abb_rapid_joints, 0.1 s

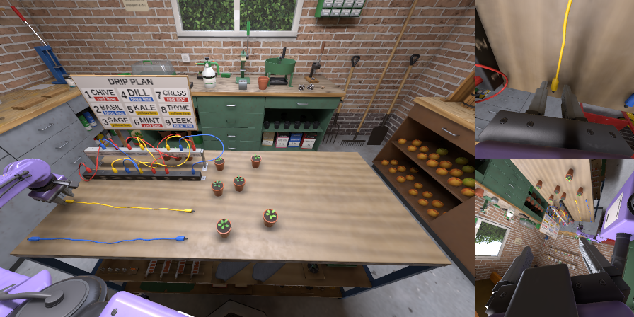R joints 152 83 94 89 98 131 -97, 310 -367 561, 37 78 -51, -89 14 -44, 94. L joints 59 99 101 61 -67 -72 85, 312 822 37, 9 28 -96, -98 -15 -13, 30. Torso joints 707. Base. Head 15 42. Camera 130 22 610, 72 19 -67, 26 -97 0
T_ROB_R: MoveAbsJ [152.3,83.4,94.0,88.7,98.0,130.7,-97.2], vmax, fine, tool0;
T_ROB_R: g_MoveTo 94.0;
T_ROB_L: MoveAbsJ [58.6,98.9,101.3,61.1,-66.7,-72.0,84.7], vmax, fine, tool0;
T_ROB_L: g_MoveTo 29.6;
Set_torso [707.1];
Set_base [0.0,0.0,0.0];
Set_head [15.1,42.1];

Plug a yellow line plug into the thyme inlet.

T_ROB_R: MoveAbsJ [152.3,83.4,94.0,88.8,97.9,130.8,-97.2], vmax, fine, tool0;
T_ROB_L: MoveAbsJ [58.0,97.4,99.2,59.8,-66.5,-68.8,83.5], vmax, fine, tool0;
